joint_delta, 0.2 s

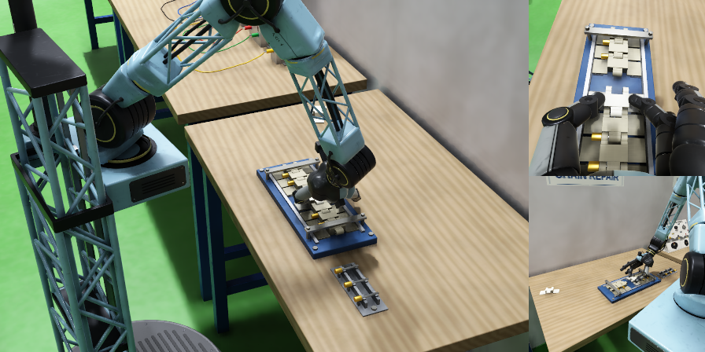R joints 59 42 16 121 34 47 -63, 485 -202 54, 15 66 -74, 98 -19 2, 39, tips 0 -32 176, 30 100 174, 0 30 178, -30 100 173. Torso joints 543. Base. Camera -426 -1474 1138, 43 72 -55, 85 -52 -2

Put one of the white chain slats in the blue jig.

R500506500499501495498485t500506499i500500500m500491498r500500500
